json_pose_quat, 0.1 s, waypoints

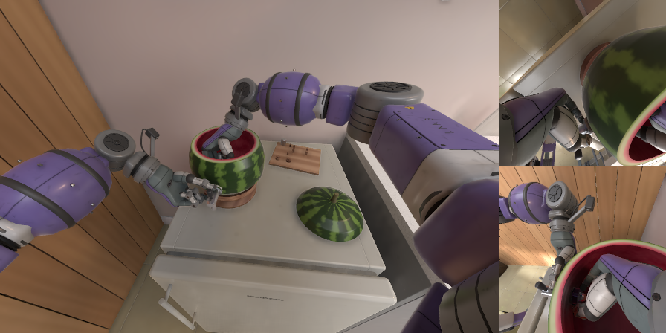R 499 -169 116, -63 26 -73, 65 69 -31, 16, tips 14 23 124, 15 65 126, 6 45 63, -10 43 56. L 460 -129 114, -67 -74 -5, -5 -3 100, 12, tips 14 -29 124, 15 -67 125, 6 -45 63, -10 -43 56. Base. Head -33 41. Camera 164 -46 451, 63 -41 -66, -55 -84 0
{"right": {"position": [0.499, -0.169, 0.116], "rotation": [0.367, -0.390, -0.844, 0.015], "gripper": 0.016, "thumb": [0.014, 0.023, 0.124], "index": [0.015, 0.065, 0.126], "middle": [0.006, 0.045, 0.063], "ring": [-0.010, 0.043, 0.056]}, "left": {"position": [0.460, -0.129, 0.114], "rotation": [0.645, 0.674, -0.266, -0.242], "gripper": 0.012, "thumb": [0.014, -0.029, 0.124], "index": [0.015, -0.067, 0.125], "middle": [0.006, -0.045, 0.063], "ring": [-0.010, -0.043, 0.056]}, "base": [0.000, 0.000, 0.000], "head": [-0.578, 0.715]}

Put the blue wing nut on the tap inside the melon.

{"right": {"position": [0.501, -0.172, 0.118], "rotation": [0.376, -0.410, -0.831, 0.024], "gripper": 0.023, "thumb": [0.015, 0.021, 0.124], "index": [0.015, 0.072, 0.126], "middle": [0.006, 0.044, 0.071], "ring": [-0.010, 0.042, 0.060]}, "left": {"position": [0.455, -0.107, 0.111], "rotation": [0.661, 0.671, -0.235, -0.238], "gripper": 0.028, "thumb": [0.014, -0.018, 0.124], "index": [0.015, -0.079, 0.125], "middle": [0.006, -0.043, 0.070], "ring": [-0.010, -0.041, 0.060]}, "head": [-0.570, 0.711]}
